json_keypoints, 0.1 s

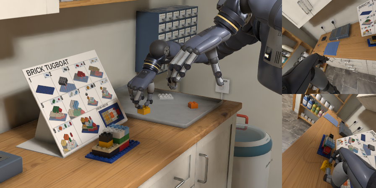R 471 -255 98, 0 0 -100, 77 63 0, 8, tips 18 30 107, 18 62 109, 6 45 63, -10 42 57, -22 42 52. L 460 282 329, 0 0 -100, -100 0 0, 96, tips 15 12 123, 21 -106 124, 4 -106 125, -13 -107 122, -28 -104 102. Camera 800 1292 589, -20 -94 -27, -98 20 2
{"right": {"points": [470.2, -254.7, 218.2, 459.9, -263.4, 98.1, 481.4, -245.8, 98.2], "thumb": [17.8, 30.3, 107.0], "index": [18.0, 61.5, 108.9], "middle": [6.5, 44.6, 63.4], "ring": [-10.4, 42.5, 56.7], "little": [-22.2, 41.8, 51.5]}, "left": {"points": [460.3, 281.9, 448.7, 402.5, 282.0, 328.6, 518.5, 282.1, 328.8], "thumb": [15.0, 12.0, 123.1], "index": [21.1, -105.7, 124.2], "middle": [4.0, -106.2, 125.3], "ring": [-12.6, -106.9, 121.5], "little": [-28.2, -104.4, 102.2]}}

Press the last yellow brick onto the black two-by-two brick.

{"right": {"points": [497.4, -207.4, 224.0, 490.5, -214.1, 104.0, 505.2, -200.6, 104.1], "thumb": [17.0, 33.3, 104.9], "index": [19.1, 55.5, 105.9], "middle": [6.5, 44.8, 64.0], "ring": [-10.4, 42.6, 56.9], "little": [-21.2, 40.9, 51.4]}, "left": {"points": [460.6, 282.3, 448.5, 402.6, 282.3, 328.4, 518.6, 282.3, 328.5]}}
